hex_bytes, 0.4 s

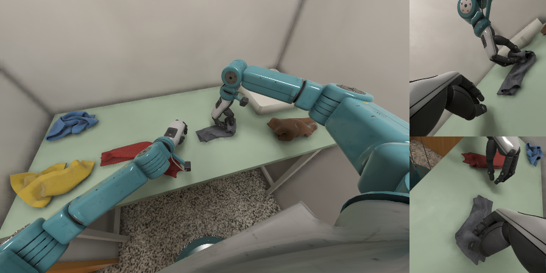R 100 462 426, 50 87 0, -87 50 2, 9, tips 15 34 125, 21 58 125, 4 58 125. L -85 458 364, 9 87 49, -16 50 -85, 8, tips 15 -35 124, 21 -58 125, 4 -58 125. Base. Head -22 52. Camera 1305, 0 79 61, 100 0 0

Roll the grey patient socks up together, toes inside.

7FF84A7E7A787B2787EDD800800800800800800800800800800800800800800800EC2800800800800800800800800800800800800800800
